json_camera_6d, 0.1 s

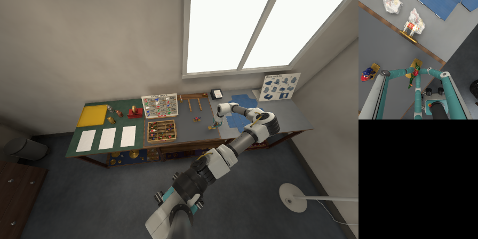R 343 69 1175, 1 53 85, 19 83 -52, 8, tips 0 -18 201, 6 2 200, -6 3 200. Base. Head -44 58. Camera 1140, 0 -52 -85
{"arm": {"position": [0.343, 0.069, 1.175], "rotation": [0.982, -0.166, 0.095, 0.191, 0.834, -0.517], "gripper": 0.008, "thumb": [0.000, -0.018, 0.201], "index": [0.006, 0.002, 0.200], "middle": [-0.006, 0.003, 0.200]}, "base": [0.000, 0.000, 0.000], "head": [-0.765, 1.013]}

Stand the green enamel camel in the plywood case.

{"arm": {"position": [0.343, 0.060, 1.161], "rotation": [0.982, -0.164, 0.096, 0.190, 0.833, -0.519], "gripper": 0.000, "thumb": [0.000, -0.011, 0.200], "index": [0.004, -0.003, 0.199], "middle": [-0.002, -0.002, 0.198]}, "base": [0.000, 0.000, 0.000], "head": [-0.763, 1.013]}
